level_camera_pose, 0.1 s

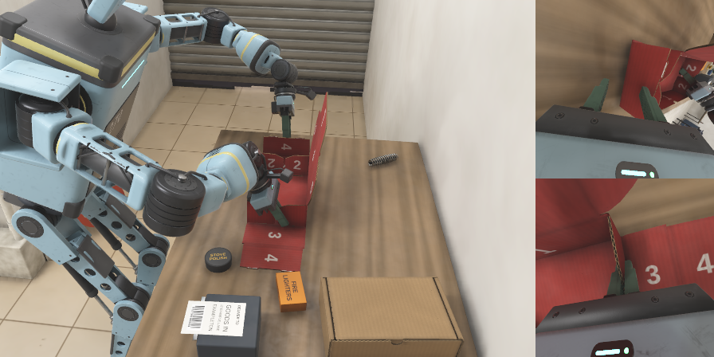R 46 780 920, 49 87 -6, -13 0 -99, 3. L 65 735 1272, 4 80 -60, -13 -59 -80, 55. Base. Camera 799, 0 58 82, 100 -1 0
R511695480549587494487500401003 L516684568504580440487441420055 B500500500

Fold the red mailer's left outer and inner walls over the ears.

R512699480549587493487500401000 L517687568504577437487438423055
